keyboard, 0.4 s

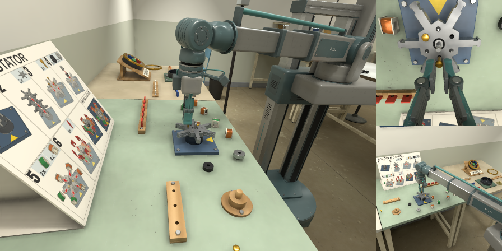R 17 265 549, 0 100 2, 14 2 -99, 10. Camera 1204, 3 47 88, 100 -7 0

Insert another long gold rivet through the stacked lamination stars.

> f8 x10
